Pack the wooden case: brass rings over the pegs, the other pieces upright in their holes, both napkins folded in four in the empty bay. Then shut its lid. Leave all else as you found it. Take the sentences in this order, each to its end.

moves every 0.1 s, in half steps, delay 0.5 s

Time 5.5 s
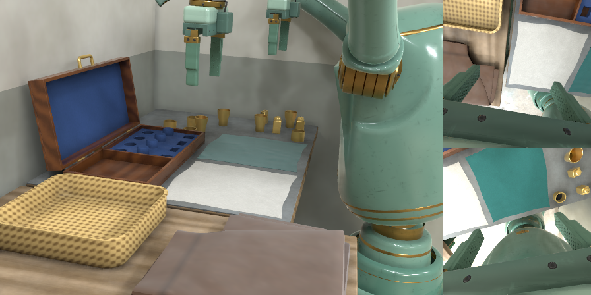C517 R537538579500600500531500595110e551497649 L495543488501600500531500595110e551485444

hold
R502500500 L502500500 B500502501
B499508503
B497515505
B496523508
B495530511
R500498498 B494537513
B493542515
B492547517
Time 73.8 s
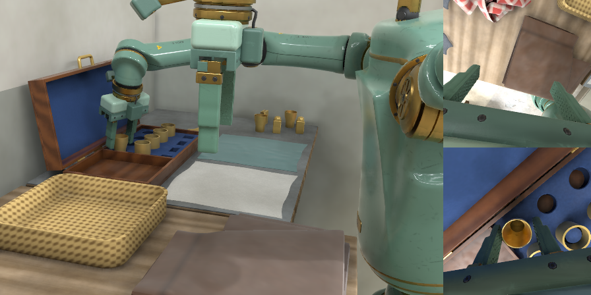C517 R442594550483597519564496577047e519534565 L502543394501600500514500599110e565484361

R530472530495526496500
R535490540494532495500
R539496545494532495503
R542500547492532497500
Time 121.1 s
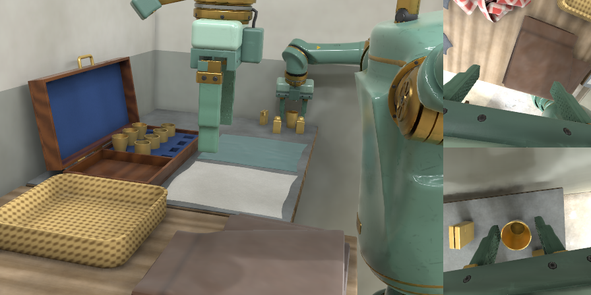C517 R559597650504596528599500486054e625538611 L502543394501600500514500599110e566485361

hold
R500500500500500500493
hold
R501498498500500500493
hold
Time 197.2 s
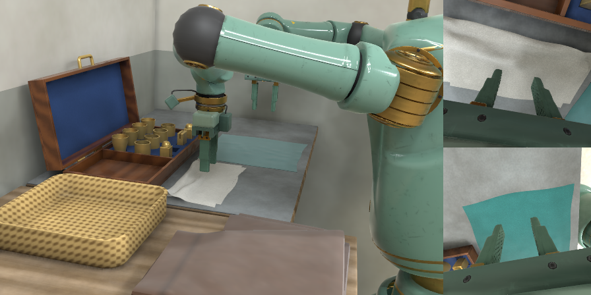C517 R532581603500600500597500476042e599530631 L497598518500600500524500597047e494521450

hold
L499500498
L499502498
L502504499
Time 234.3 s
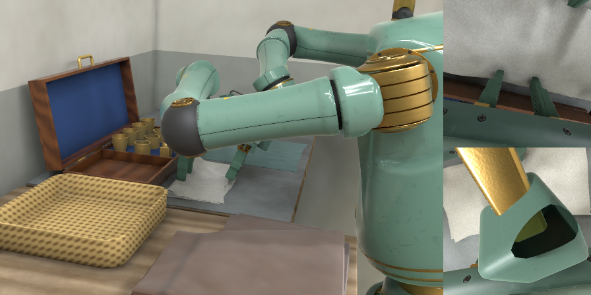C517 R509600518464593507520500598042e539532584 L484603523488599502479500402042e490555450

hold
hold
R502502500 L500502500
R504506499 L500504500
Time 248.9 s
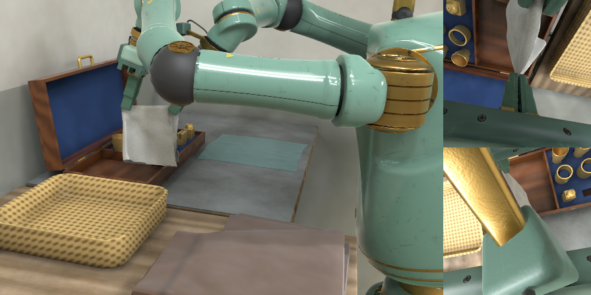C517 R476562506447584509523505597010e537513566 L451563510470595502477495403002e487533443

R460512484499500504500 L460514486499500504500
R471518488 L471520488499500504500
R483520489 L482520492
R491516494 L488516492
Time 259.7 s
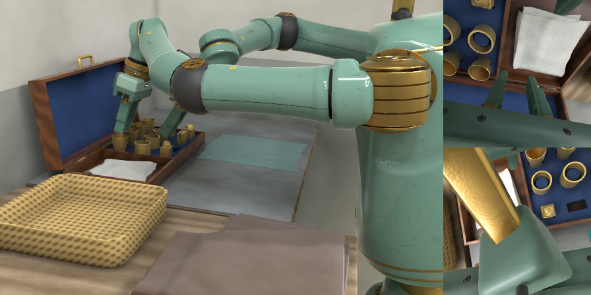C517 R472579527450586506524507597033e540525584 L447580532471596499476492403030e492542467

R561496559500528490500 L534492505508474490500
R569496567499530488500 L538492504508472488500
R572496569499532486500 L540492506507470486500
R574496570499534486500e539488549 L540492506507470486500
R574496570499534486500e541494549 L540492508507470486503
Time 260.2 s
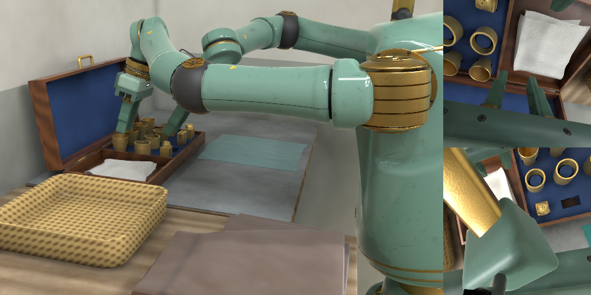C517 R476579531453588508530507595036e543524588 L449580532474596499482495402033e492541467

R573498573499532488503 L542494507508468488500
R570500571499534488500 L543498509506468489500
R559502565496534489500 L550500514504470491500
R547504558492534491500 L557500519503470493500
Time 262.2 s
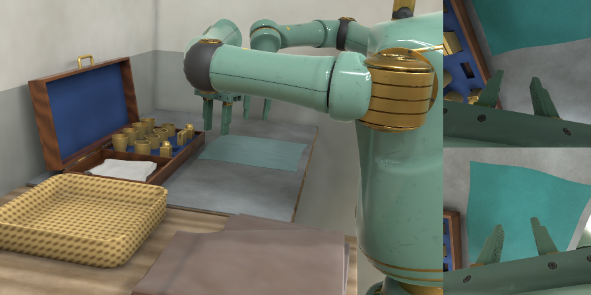C517 R527584593497599510600502509042e592529626 L503585549498600500581502441042e497534479

R511532512496518501500 L534534507500480500500
R508524509498514500500 L525524503502486500500
L513510501
R502502500 L504504499500498500500
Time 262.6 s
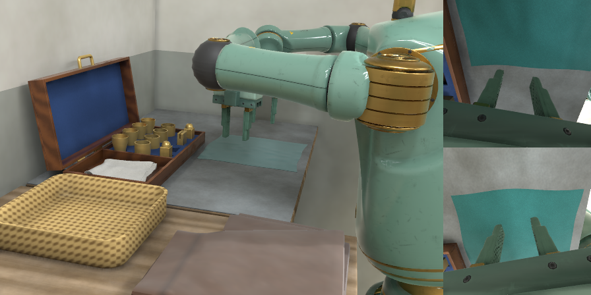C517 R533591601501600503599500486042e600533628 L515591554500600499592500461042e501535484

hold
hold
hold
hold
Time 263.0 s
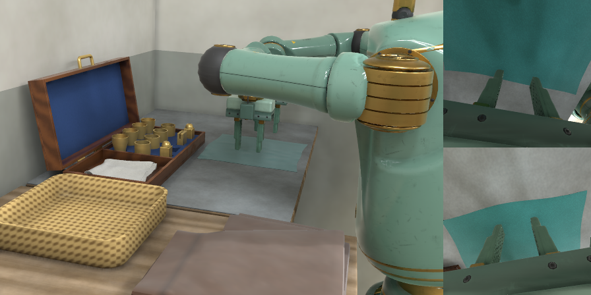C517 R535597603501600500596499474042e602536628 L521597555500600500597500474042e502537486

R500498498 L498498498
hold
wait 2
R500502500 L500502498
R498508500 L500508498
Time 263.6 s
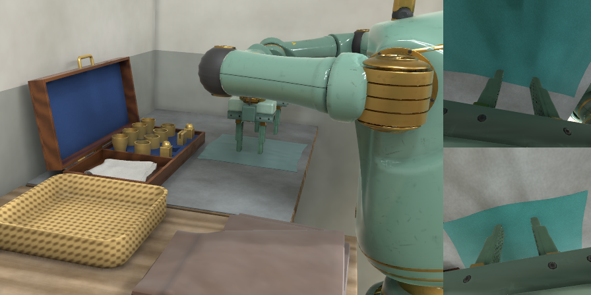C517 R535597603501600500596499474042e602536628 L521598555500600500597500474042e502537486

R498514502 L500514498
R499516504498500502500 L500516500
R499516504 L502516500
R499514504 L502514500
R498512502 L500510498
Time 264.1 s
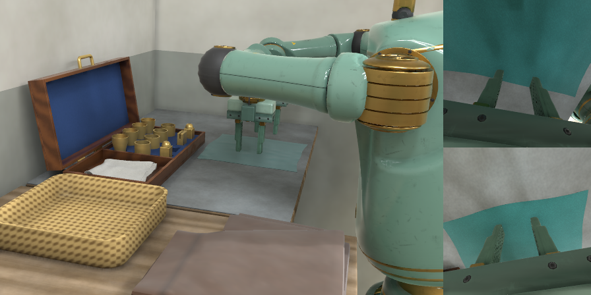C517 R535597603501600500596500474042e602536628 L520598555500600500597500474042e502538486

R498508500 L500508498
R500504500
hold
hold
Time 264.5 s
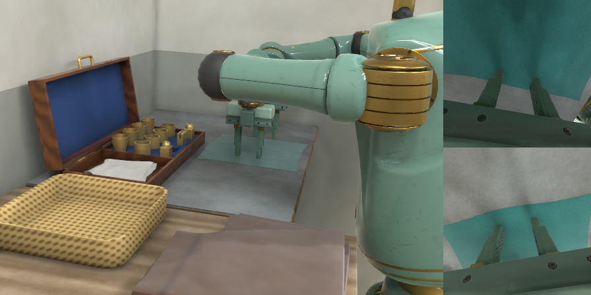C517 R534601604500600499597500474042e602537628 L520601555500600499597500474042e502540486

hold
R500500500 L500500500
R500502500 L500502500
R500504500 L502504500
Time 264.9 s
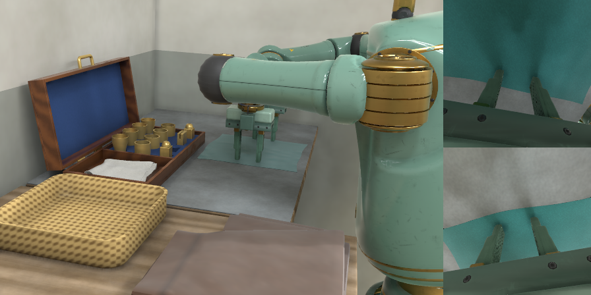C517 R534603605500600499597500474042e602538628 L520603555500600500597500474042e502541485

R502504498 L502504500
R502504498 L500504500
R502506500 L500504500
L500506498
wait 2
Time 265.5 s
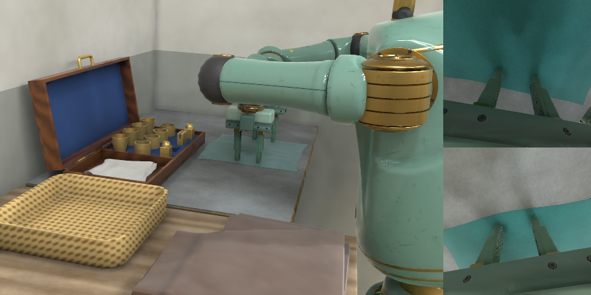C517 R534603605500600499596500474042e602538628 L520604555500600500597500474042e503542486

hold
R502504500 L500504500
hold
R502504500500500500495 L500504498500500498495
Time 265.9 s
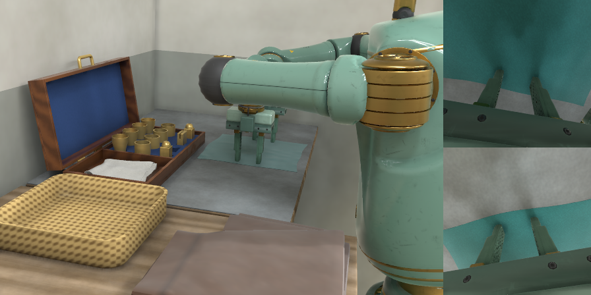C517 R534603605499600500597501474042e602538628 L520604555499600500597500474042e503542486

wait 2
R500506500
R500504500500500500495 L502504500500500498495
hold
L502506500
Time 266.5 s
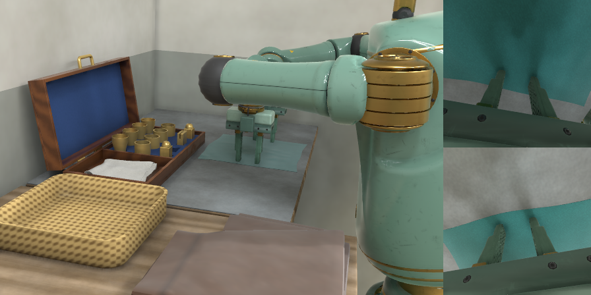C517 R534603605499600500597501474037e602538628 L520604555500600500596500474037e502542485

hold
R500506500500500500495 L502504500500500500495
hold
R500504500
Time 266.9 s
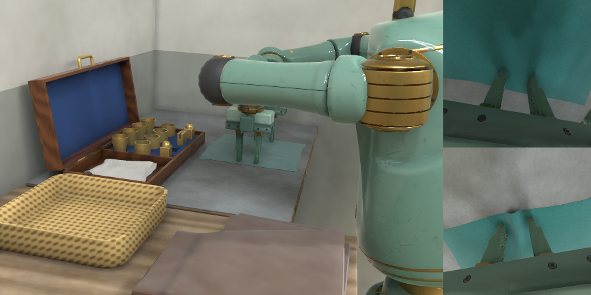C517 R534603605499600500597501474033e602538628 L520604555500600500596500474032e502542485

hold
R500504500500500500495 L502504500500500498495
hold
hold
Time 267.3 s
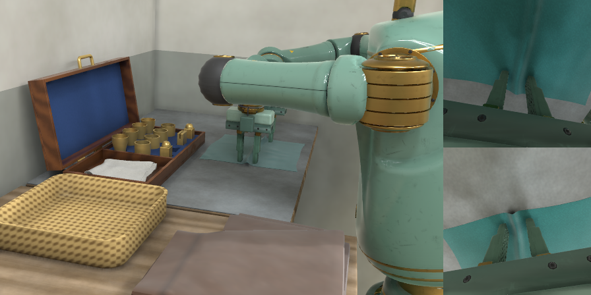C517 R534603605500600500597501474028e602538628 L520604555499600500596501474027e503542486

hold
R500506500498500500495 L502506500500500498496
hold
L502504500
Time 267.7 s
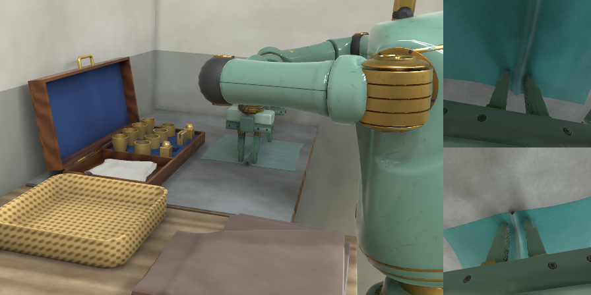C517 R534603605500600500597501474023e602538628 L520604555499600500596501474023e503542486

R502504500
R502504500500500500495 L502504500500500498494
hold
R500506500
L502506500
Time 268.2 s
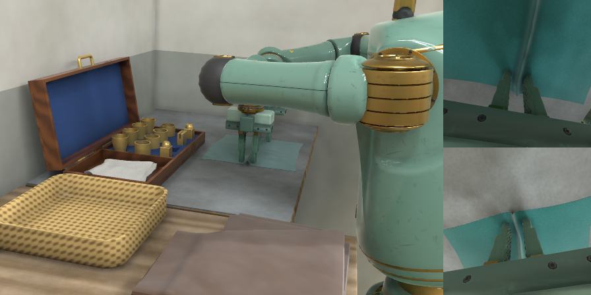C517 R534603605499600500596501474019e602538628 L520604555500600500597500474019e503542486

R500504500500500500496 L502506500500500500496
hold
R500504500500500500497 L502504500
R500506500
R500506500500500500497 L502504500500500498497
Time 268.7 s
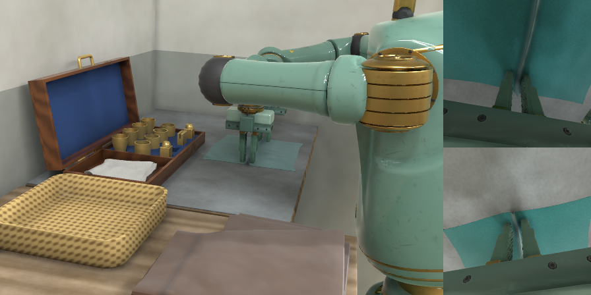C517 R534603605499600500596501474014e602538628 L520604555500600500597500474013e503542486

R500504500
R502504500500500500505 L502504500500500498505
hold
R500506500500500500495 L500506500500500500495
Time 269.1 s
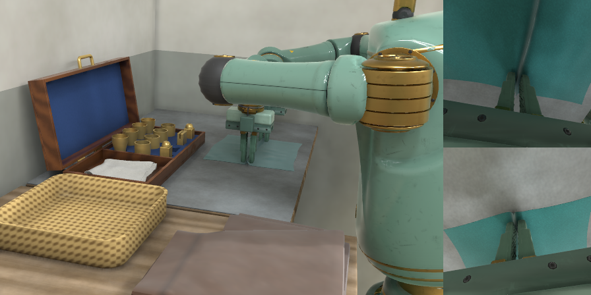C517 R534603605499600500596501474005e602538628 L520604555499600500597501474009e503542486

hold
L502504498
hold
R502504500
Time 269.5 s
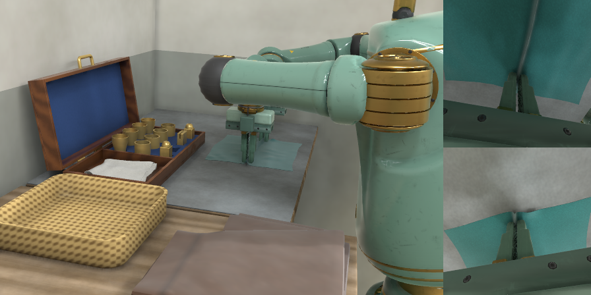C517 R534603605499600500596501474004e602538628 L520604555500600499597500474005e503542486

hold
L500506500
hold
hold
R502500500498500498500 L502500500
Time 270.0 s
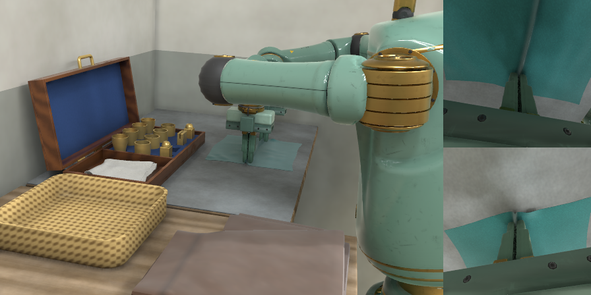C517 R534603605499600500596501474002e602538628 L520604555500600499597500474002e503542486

R502494500 L502494500
R502486500 L502486500
R502478500 L502478498502500500500
R504470499 L504472497
R504466497 L504466497
R504460497 L504460499
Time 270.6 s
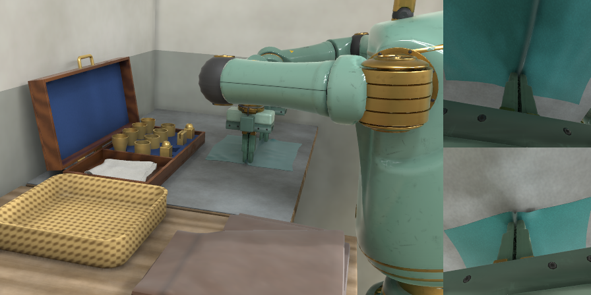C517 R534603605500600499597500474002e602538628 L520604555500600499597500474002e503542486

R504456497 L505456497
R504454497 L505454495
R505454493500500498500 L505452493
R506454491 L506454491
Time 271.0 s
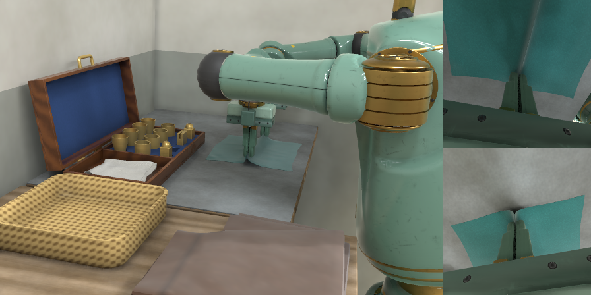C517 R534597604500600499597500474002e603536628 L521598554500600500597500474002e502538485

R508456488 L508456488
R507456486 L507456486
R507456484 L507454484
R506458480 L506456480
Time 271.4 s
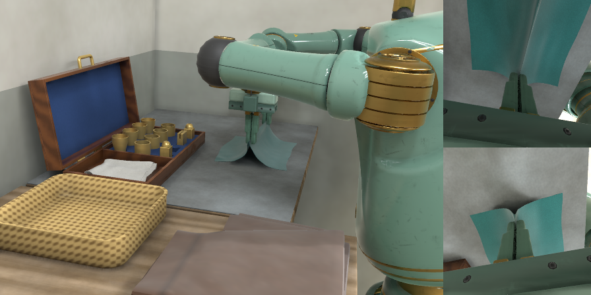C517 R535588604500600499596500474002e604533629 L522589554500600500597500474002e501532484

R505460476 L505460476
R502468471 L504468469
R500476463 L500476463
R497486458500498500500 L497486458
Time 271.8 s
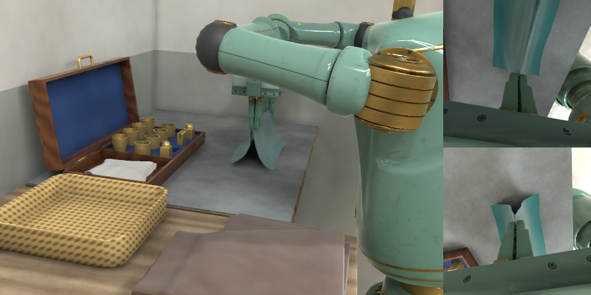C517 R536579601500600499596500474002e604530628 L523580551500600500597500474002e501525482

R496492454 L496494454
R496496454 L498498453
R494496454 L496498454500498500500
R494496454 L496496454
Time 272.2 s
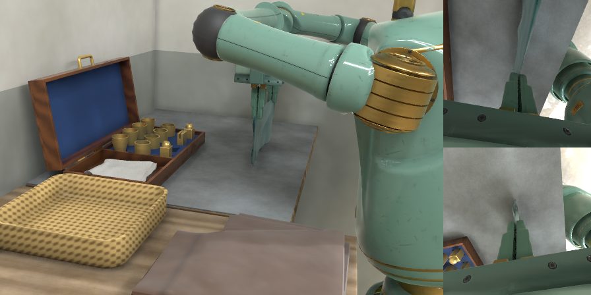C517 R537572595500600499596499474002e601527628 L524573545500600500597500474002e499519477

R496498454 L496496452
R496498454 L496498452
R496496454500498500500 L496498454
R494496454 L496498454
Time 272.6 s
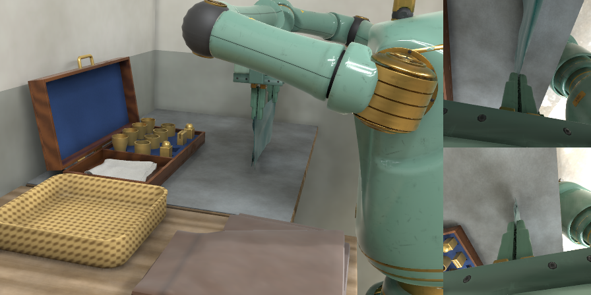C517 R536571586500600500597500474002e595526627 L523572536500600501597500475002e495518469

R495496456 L496496454e490502461
R496498460 L495498458
R497498466 L497498466
R499498474 L499498474
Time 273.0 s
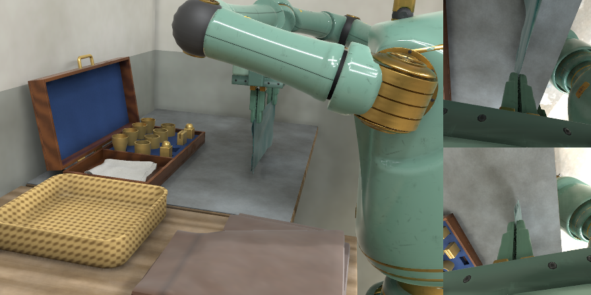C517 R535571576500600500597500475002e588526625 L522572526500600501597500475002e492517460

R500498482 L500498482498498500500
R500498490 L500498490
hold
hold
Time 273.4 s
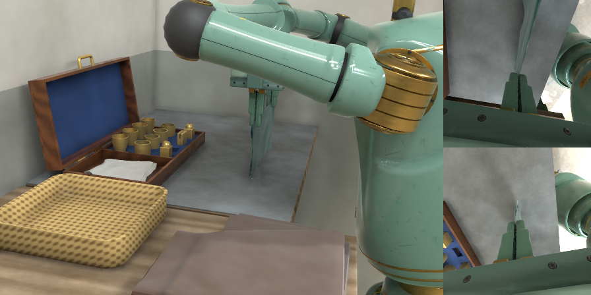C517 R534570568500600500597500475002e581526622 L521572517500600501597500475002e490517452

R502500500 L502500500
hold
hold
hold
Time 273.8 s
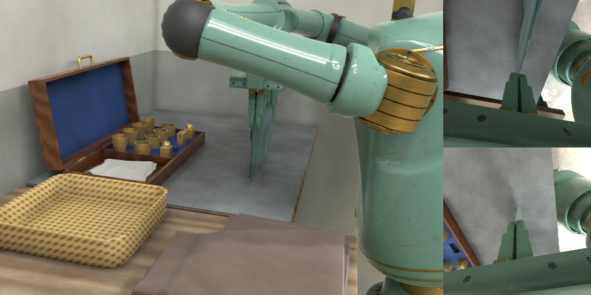C517 R533570566500600500597500475002e579526622 L521571515500600500597500476002e490516450

L502500500
hold
hold
R502500500
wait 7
R498502500500498498500 L500502498502500498500
R496506501 L496506499
R494510501499500496500 L492508502499500496500
R493512504499500496500 L490510502497500496500
R489516504499500494500 L488514502499500494500
R484518503499500494500 L486518503499502494500
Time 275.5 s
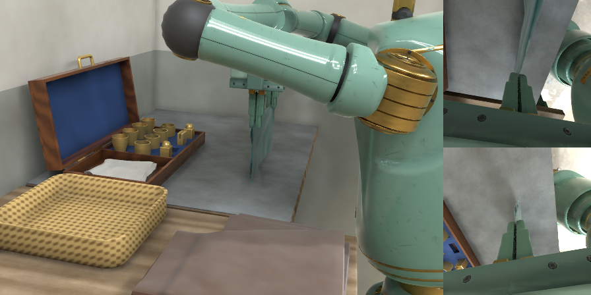C517 R534571566500600500597500475002e579526622 L521572515500600500597500476002e489517450

R480520504499500494500 L480520504499500494500
R477522507499500494500 L477522505499500494500
R475524507499500494500 L473522506499500494500
R471522506499500496500 L470522504499500494500
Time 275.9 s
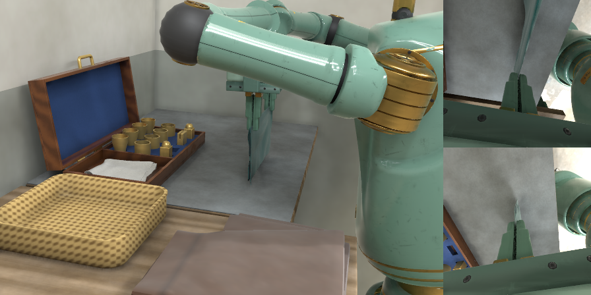C517 R532573566503600499597496476002e577527621 L519574515503600499597497476002e489520449

R471520506499500496500 L471520506499500496500
R473520508499500496500 L473520506499500496500
R475520507499500496500 L473522506499500496500
R475522505501498496500 L473522506499500496500
